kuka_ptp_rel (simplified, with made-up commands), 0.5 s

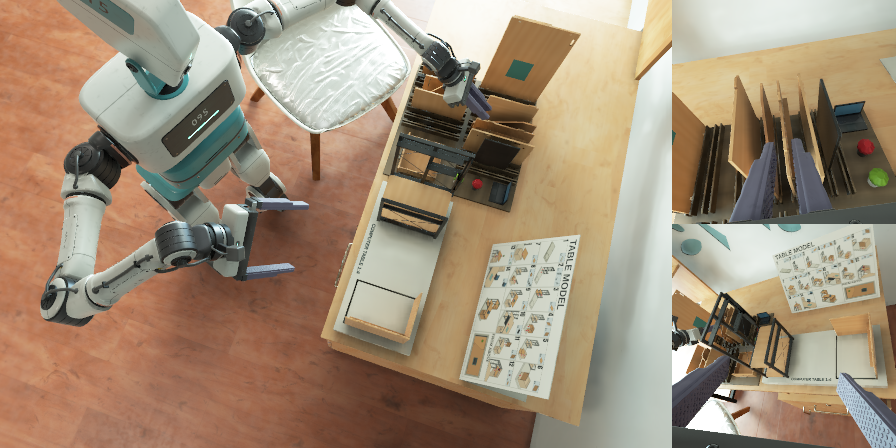R joints 99 47 -64 104 103 -71 -131, 505 -71 501, 38 65 -66, 35 -76 -55, 128. L joints 62 78 -74 78 60 -38 -143, 588 633 197, 66 27 -70, 38 -93 -1, 19. Torso joints 381. Base. Camera 770 -229 1482, -21 23 -95, 75 66 -1

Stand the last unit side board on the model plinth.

R: PTP_REL {A1 0.01, A2 -0.05, A3 -0.02, A4 -0.04, A5 -0.01, A6 -0.01, A7 0.00}
L: PTP_REL {A1 -0.13, A2 -2.69, A3 -0.08, A4 -4.55, A5 2.01, A6 1.07, A7 -3.02}
